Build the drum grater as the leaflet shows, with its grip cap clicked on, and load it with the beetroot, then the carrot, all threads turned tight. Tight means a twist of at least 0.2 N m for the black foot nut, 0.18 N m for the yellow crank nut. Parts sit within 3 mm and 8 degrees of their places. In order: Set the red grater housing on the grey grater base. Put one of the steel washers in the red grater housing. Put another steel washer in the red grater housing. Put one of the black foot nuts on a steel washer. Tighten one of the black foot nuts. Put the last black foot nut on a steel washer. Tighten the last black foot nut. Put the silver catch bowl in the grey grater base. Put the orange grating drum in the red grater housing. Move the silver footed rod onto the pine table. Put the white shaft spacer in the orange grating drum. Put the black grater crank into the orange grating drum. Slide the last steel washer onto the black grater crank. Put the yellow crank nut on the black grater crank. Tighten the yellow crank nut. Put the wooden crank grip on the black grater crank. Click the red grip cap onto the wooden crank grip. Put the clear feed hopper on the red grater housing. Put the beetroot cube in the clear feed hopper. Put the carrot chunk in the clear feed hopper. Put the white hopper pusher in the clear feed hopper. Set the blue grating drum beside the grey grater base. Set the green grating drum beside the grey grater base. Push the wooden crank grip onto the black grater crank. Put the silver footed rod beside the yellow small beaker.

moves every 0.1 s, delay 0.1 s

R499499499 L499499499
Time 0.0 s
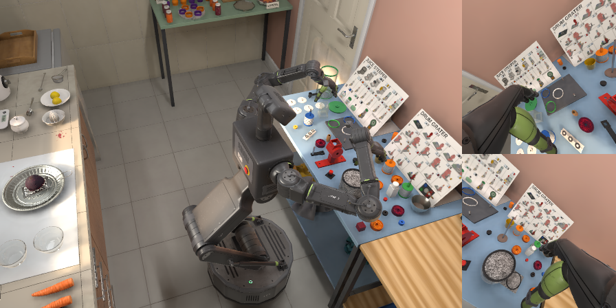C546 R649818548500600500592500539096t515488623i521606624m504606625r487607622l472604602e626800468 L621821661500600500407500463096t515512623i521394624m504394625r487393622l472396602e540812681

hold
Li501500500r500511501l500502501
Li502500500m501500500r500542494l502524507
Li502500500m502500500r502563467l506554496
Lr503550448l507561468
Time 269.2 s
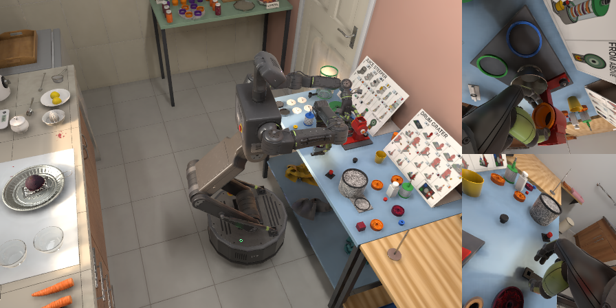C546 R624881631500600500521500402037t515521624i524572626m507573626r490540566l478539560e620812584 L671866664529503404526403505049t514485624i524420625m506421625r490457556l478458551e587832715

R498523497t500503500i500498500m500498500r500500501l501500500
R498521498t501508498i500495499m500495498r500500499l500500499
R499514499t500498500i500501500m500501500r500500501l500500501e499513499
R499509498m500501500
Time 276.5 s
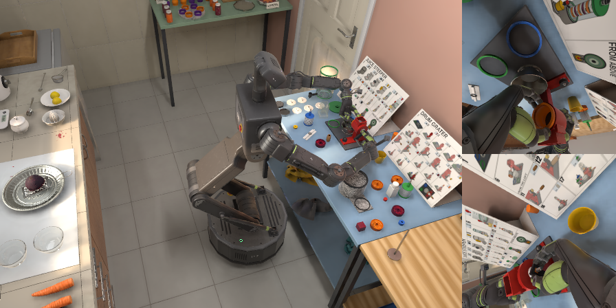C546 R679865642476500597567572517018t513530624i523562625m506563625r490543556l478542551e613839542 L671866664529503404526403505049t515485624i524420625m506421625r490457556l478458551e586833715

Rt504527490
hold
Rt503521494i499490497m499489496
Rt501507498i500497499m500496499
Rt500499500i500501500m500501500
Rt500497500i500503500m500503500
Rt500495500i499505500m500505500
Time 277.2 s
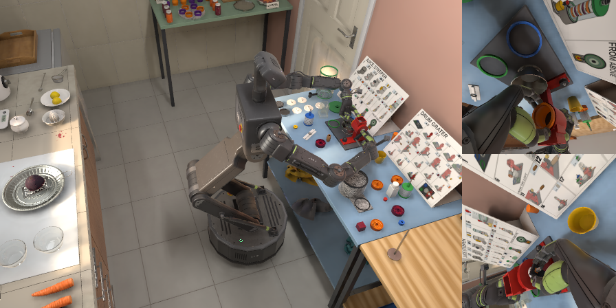C546 R679865642476500597567572517021t513528624i524564625m506565626r490543556l478542551e613839542 L671866664529503404526403505049t515485624i524420625m506421625r490457556l478458551e586833715

Rt501491500i500510500m500510500r500498504l500499501
Rt502493500i500508500m500508500r500499503l501498505
Rt502496500m500504500r500498507l500499504
Rt501500500i500501500r500500504l500499503
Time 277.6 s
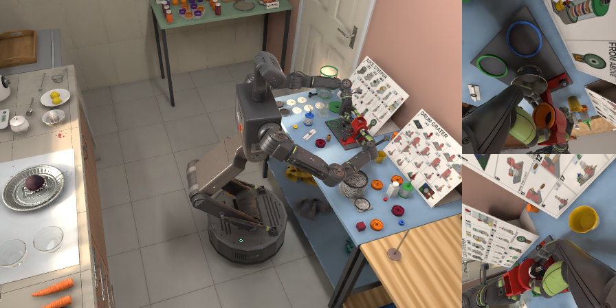C546 R679865642476500597567572517039t514520624i524573625m506574626r490542559l479540554e613839543 L671866664529503404526403505049t515485624i524420625m506421625r490457556l478458551e586833715

Rr500500504l500500502
Rr500500502
Rr500500502l500500502
hold
Rr500499502l500500502
R500498497
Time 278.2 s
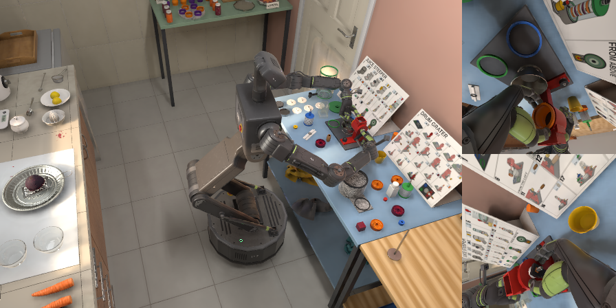C546 R679865642476500597567572517038t515520624i524574625m506574626r490541565l478540558e613839542 L671866664529503404526403505049t515485624i524420625m506421625r490457556l478458551e586833715

R507492483499500499500
R513485470497501499500l501499501
R506477474491503500500
R493473487484504501500
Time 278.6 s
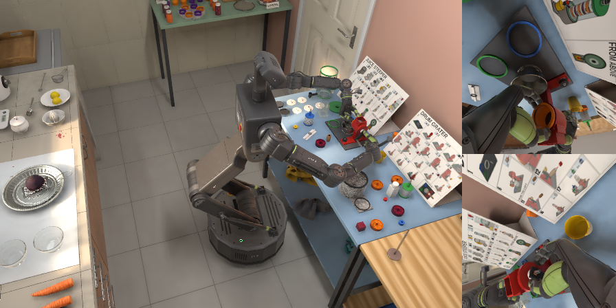C546 R683861634477504597568572513038t515520624i524574625m506574626r490540566l479539560e614833537 L671866664529503404526403505049t515485624i524420625m506421625r490457556l478458551e586833715

R485474496481504500500
R481479501481504500500e506451492 L499499499500500499500
R477485503481504501500 L499499499502500493500
R475489503481505501500 L499499499504500486500
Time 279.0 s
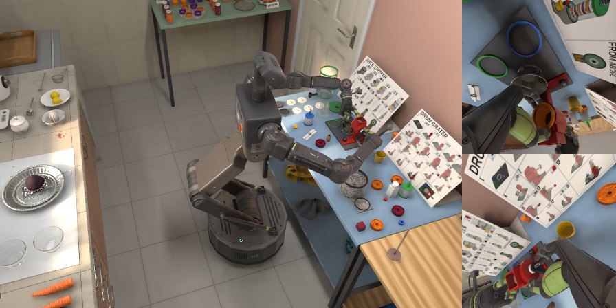C546 R676853632483530594568573489038t515520624i524574625m506574626r490540566l479539560e616813532 L671866664529503404524403504049t515485624i524420625m506421625r490457556l478458551e585833716

R473493504481505501500 L499498499505500483500
R472495505481504501500 L499499499505500482500
R472497505482504500500 L499499499505500482500e487503513
R472497505482504500500 L499499499506500482500
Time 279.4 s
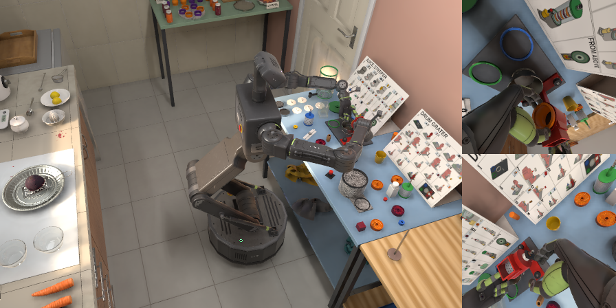C546 R665851633489556582566566464038t515520624i524574625m506574626r490540566l479539560e617799536 L671866664529502404499400497049t515485624i524420625m506421625r490457556l478458551e579836722

R472497504481505501500 L499498499506500483500
R472497505481505501500 L499498499505500483500
R472496505481504500500 L499499499505500483500
R472497505481504500500 L499499499505500482500
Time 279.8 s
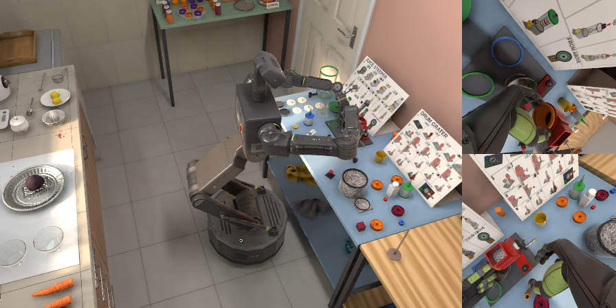C546 R654851635495576564563553443038t515520624i524574625m506574626r490540566l479539560e618789547 L671866664529503404474404489049t515485624i524420625m506421625r490457556l478458551e574838726

R472497505481504501500 L499498499505500482500
R472497505481504501500 L499498499505500484500
R473498505481504501500 L499498499503499490500
R472498505481505501500
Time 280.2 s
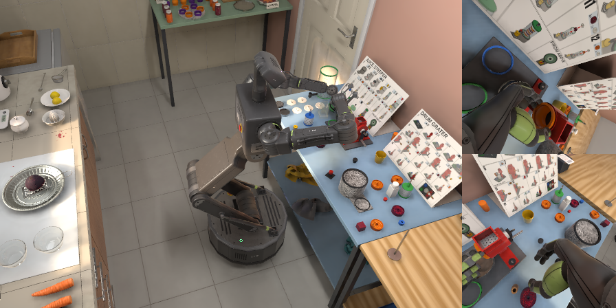C546 R642851636498591540558534426038t515520624i524574625m506574626r490540566l479539560e618782563 L671866664530502405451414483049t515485624i524420625m506421625r490457556l478458551e570841728

R472498505481505500500
R473498505481504500500
R473499505481504501500
R475499505483504501500e495509537
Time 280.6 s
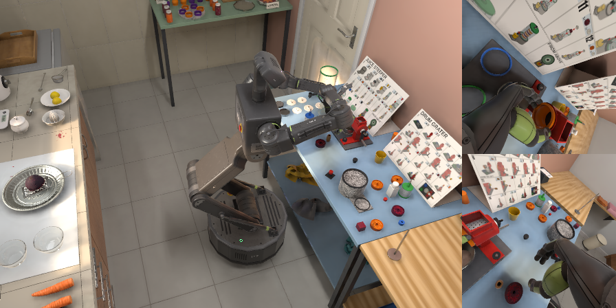C546 R631851637500599513553511416038t515520624i524574625m506574626r490540566l479539560e615779582 L671866664531502405450415482049t515485624i524420625m506421625r490457556l478458551e570841728

R484499502490502500500e498510522
R494500500496501500500e500506508
hold
R499499499
